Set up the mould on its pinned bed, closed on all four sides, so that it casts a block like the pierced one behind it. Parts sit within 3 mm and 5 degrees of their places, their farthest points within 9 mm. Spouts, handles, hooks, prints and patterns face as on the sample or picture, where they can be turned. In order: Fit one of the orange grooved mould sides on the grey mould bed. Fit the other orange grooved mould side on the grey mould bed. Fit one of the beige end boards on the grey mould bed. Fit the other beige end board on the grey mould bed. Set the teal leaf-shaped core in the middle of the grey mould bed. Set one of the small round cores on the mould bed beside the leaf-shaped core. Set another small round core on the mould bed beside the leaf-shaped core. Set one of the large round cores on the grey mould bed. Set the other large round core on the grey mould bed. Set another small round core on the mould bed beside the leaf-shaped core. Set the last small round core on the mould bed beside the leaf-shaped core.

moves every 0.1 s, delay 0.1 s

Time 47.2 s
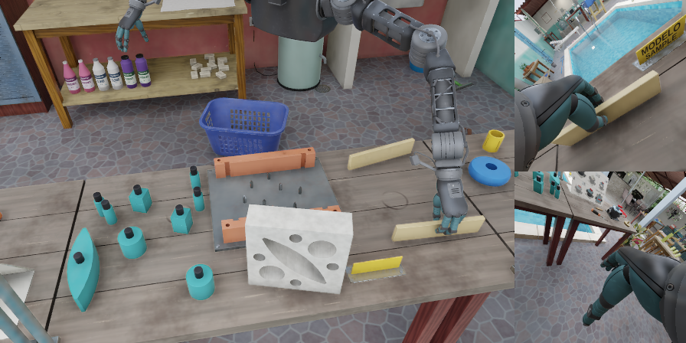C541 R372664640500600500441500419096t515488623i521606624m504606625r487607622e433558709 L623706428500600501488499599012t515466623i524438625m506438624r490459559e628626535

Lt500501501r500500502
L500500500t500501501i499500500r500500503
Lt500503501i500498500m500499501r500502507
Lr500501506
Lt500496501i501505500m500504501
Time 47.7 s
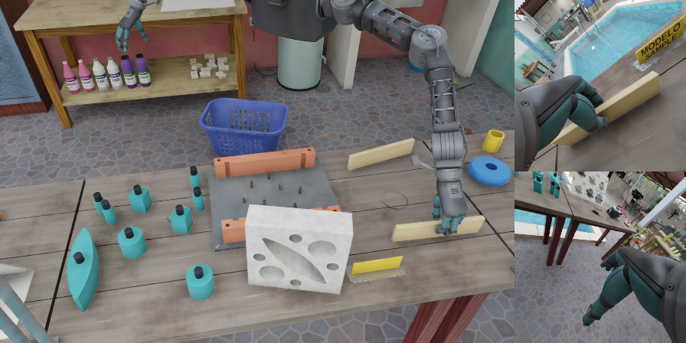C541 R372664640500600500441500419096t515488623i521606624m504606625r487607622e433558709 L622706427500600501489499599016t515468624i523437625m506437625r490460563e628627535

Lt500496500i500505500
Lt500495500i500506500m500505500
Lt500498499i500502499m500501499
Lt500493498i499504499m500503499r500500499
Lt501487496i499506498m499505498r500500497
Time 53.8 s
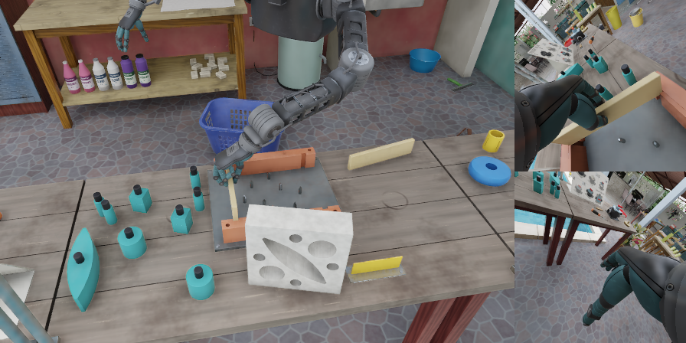C541 R372664640500600500441500419096t515488623i521606624m504606625r487607622e433558709 L478690459499600498599501517009t515465624i524441625m506441625r490457556e571636519

L500514500
L500518500501500500500
L500518501
L500517500
L500516500
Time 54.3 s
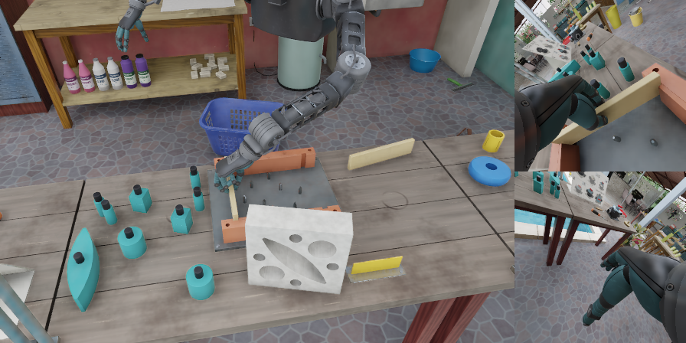C541 R372664640500600500441500419096t515488623i521606624m504606625r487607622e433558709 L478699459499600499599501517009t515465624i524441625m506441625r490457556e568640520

L500514500
L500511500
L500506500
hold
hold
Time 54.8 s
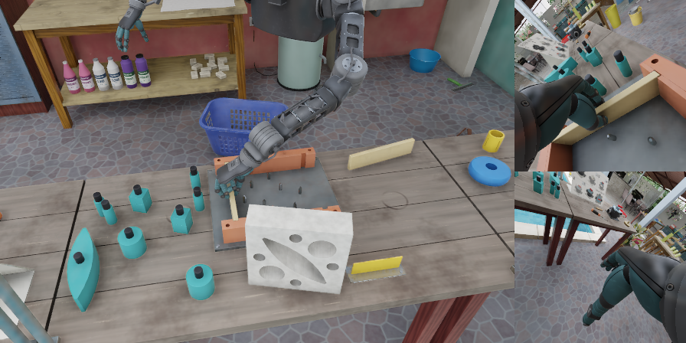C541 R372664640500600500441500419096t515488623i521606624m504606625r487607622e433558709 L478703459499600499599501517009t515466624i524441625m507441625r490457556e567642521

L500501500t501493498i499504499m500504498
L500500500t500501500i500501500m500501500
Lt500502500i500498500m500498500
Lt500504500i500496500m500496500
Lt500510500i500489500m500489500r500501502
Lt500511500i500488500m500488500r500501505
Lt500508500i500492500m500492500r500501505
Lr500501505
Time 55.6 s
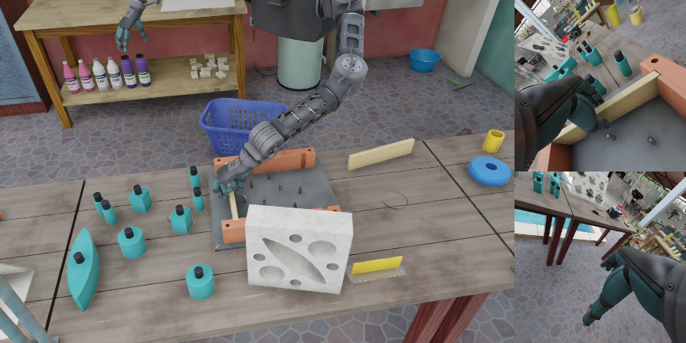C541 R372664640500600500441500419096t515488623i521606624m504606625r487607622e433558709 L478703459499600499599501517031t515476625i524430625m507430625r490458559e567642521

L500498500t500502500i500498500m500498500r500501505
L501488500r500501504
L503477501500500501500r500501503e511488494
L513470505500502501500
L525472510500504500500
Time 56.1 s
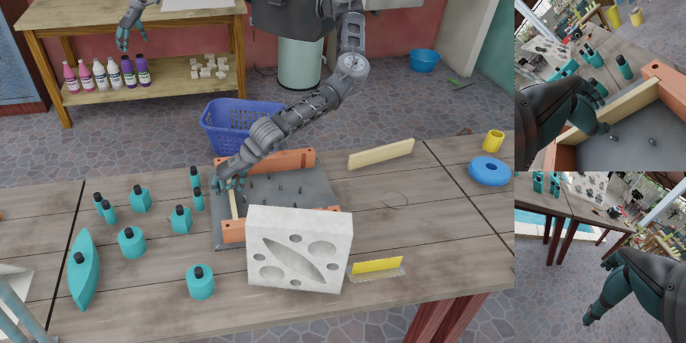C541 R372664640500600500441500419096t515488623i521606624m504606625r487607622e433558709 L479697460498600499599502517037t515479625i524427625m507427625r490460565e573638519

L538483515500508500500
L545494519501512500500
L548500521501515500500
L548501521501517500500
L548501520501518500500
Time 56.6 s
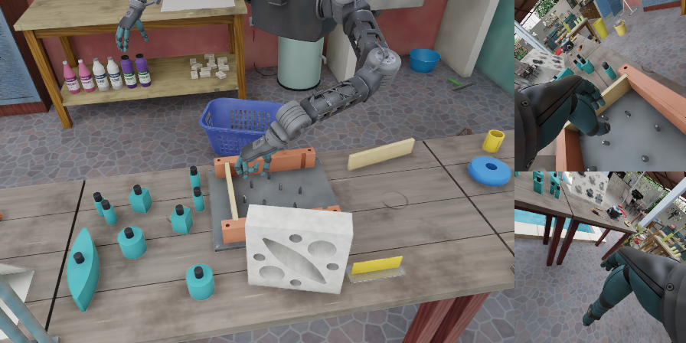C541 R372664640500600500441500419096t515488623i521606624m504606625r487607622e433558709 L501690469498600498600502497037t515479625i524427625m507427625r490460566e597637522

L548501520501518499500e536492511
L549501520501517499500
L549500520501517500500
L548501520501518500500
L548501520501518500500
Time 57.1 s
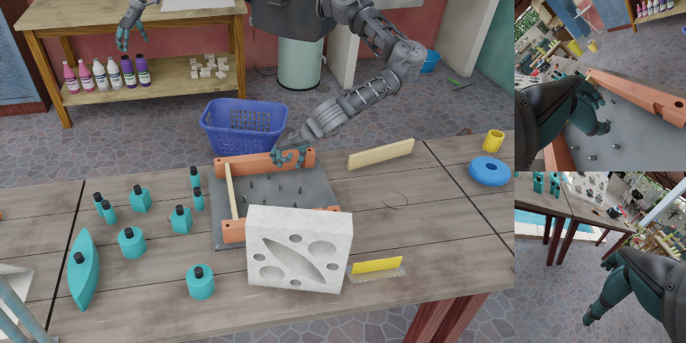C541 R372664640500600500441500419096t515488623i521606624m504606625r487607622e433558709 L527690480498600499594501465037t515479625i524427625m507427625r490460566e616632528

L548501520501518500500
L548501520501517500500
L548501520500517500500
L548501520500517499500
L548501520501517499500
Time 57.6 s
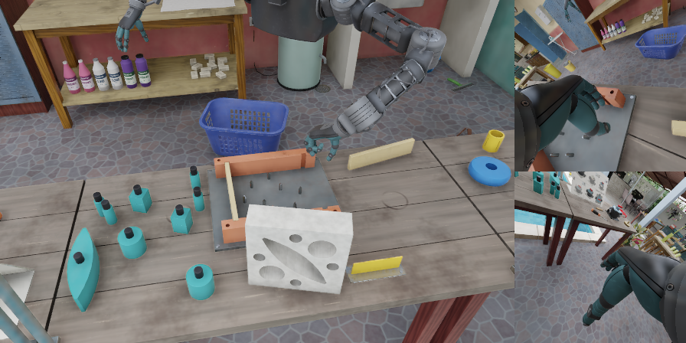C541 R372664640500600500441500419096t515488623i521606624m504606625r487607622e433558709 L553690490498600499577501437037t515479625i524427625m507427625r490460566e630625537

L548502520501518500500
L548503521501518500500
L548504520500517499500
L547504520500517499500
L547504520501517499500
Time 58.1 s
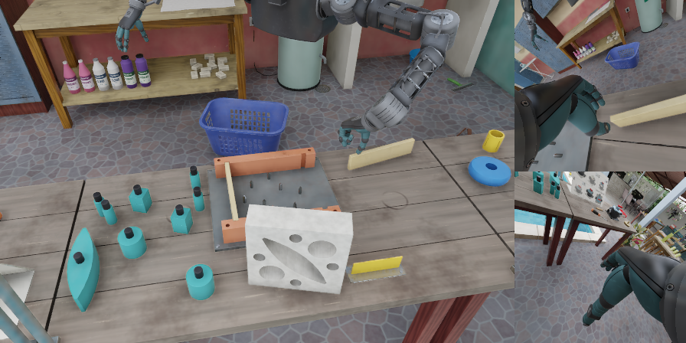C541 R372664640500600500441500419096t515488623i521606624m504606625r487607622e433558709 L579692501498600500553501415037t515479625i524427625m507427625r490460566e640615546

L546504520501514500500
L544505518500511500500e511483517
L535508514500506499500e508490513
L523509510500503499500
L511506505500501500500
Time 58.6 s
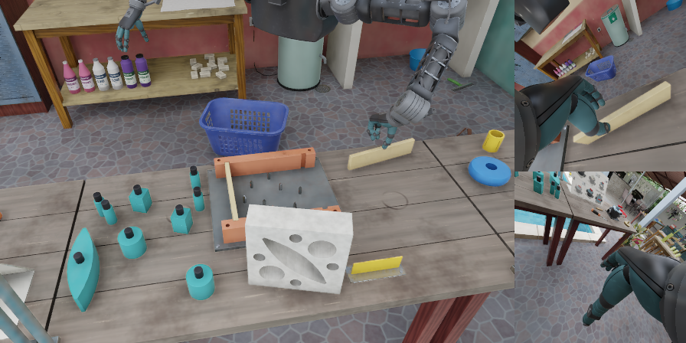C541 R372664640500600500441500419096t515488623i521606624m504606625r487607622e433558709 L601695510498600501535501406037t515479625i524427625m507427625r490460566e645607553

hold
hold
hold
L500506500t500494500i500505500m500505500
L500513500
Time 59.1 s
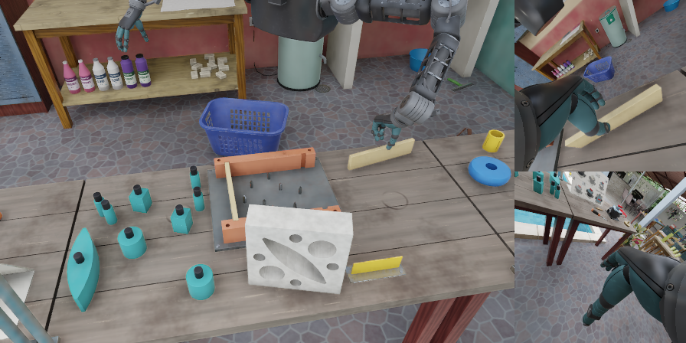C541 R372664640500600500441500419096t515488623i521606624m504606625r487607622e433558709 L603696511498600501534501406037t515479625i524427625m507427625r490460566e645607553

L499516500500500499500t500494500i500505500m500505500
L499517500t500495500i500506500m500505500
L500516500t500497499i500502499m500502499
L500513500t501493498i499504499m500504499r500500499
L499508500t500498500m500501500r500500501
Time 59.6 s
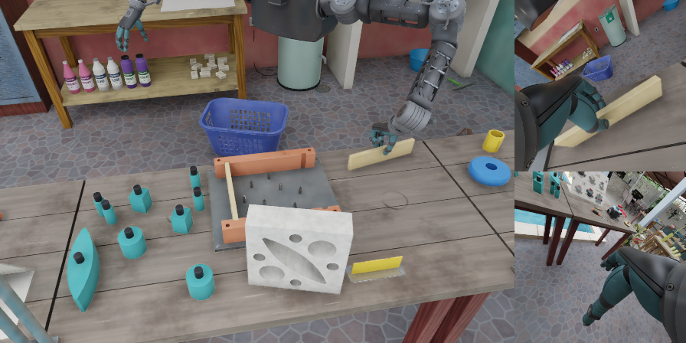C541 R372664640500600500441500419096t515488623i521606624m504606625r487607622e433558709 L603705511499600501534501406021t515471624i524435625m507434625r490460566e643610551

Lt500494499i499504500m500504500r500500499
Lt500491497i500505499m499505498r500500497
Lt501488497i500506499m499506498r500500497
Lt500505502i501498501m500499501r500500501
Lt499508502i500497501m500497501r500500503
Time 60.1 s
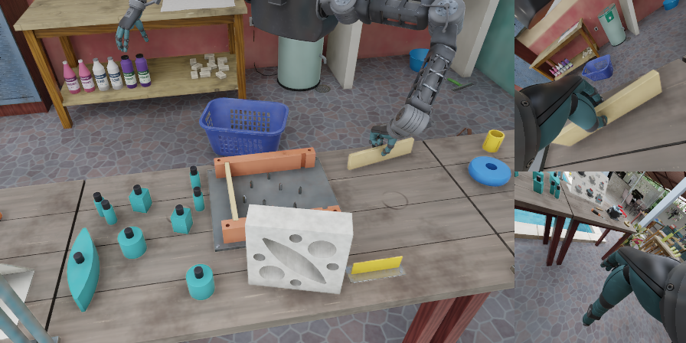C541 R372664640500600500441500419096t515488623i521606624m504606625r487607622e433558709 L603706511499600501534501406010t515464623i524439625m506438624r490460563e643611550

Lt499508502i500497501m501497502
Lt500496499i500502499m500502499r500500501
Lt501488497i499506498m500506498r500500497
Lt500493500i500505500m500506500r499500500
Lt500500501i500500501r500500501
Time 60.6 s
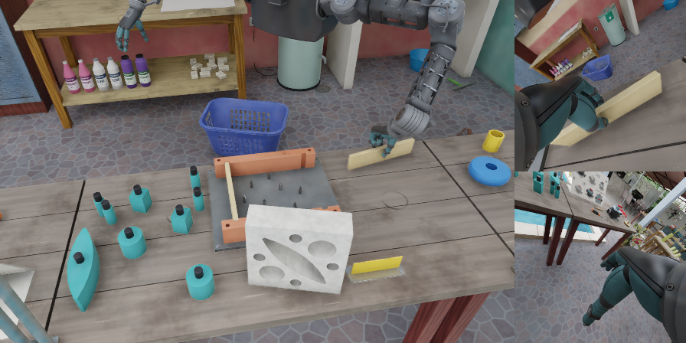C541 R372664640500600500441500419096t515488623i521606624m504606625r487607622e433558709 L603706511499600501534501406011t515465624i523439624m506439624r490460565e643611550

Lt500498499i500499500m499500500r500500501
Lt501491497i499501499m500501498r500500498
Lt502486495i499504498m500504497r500500497
Lt501488496r500500497
Li500507498m499507497r500500497
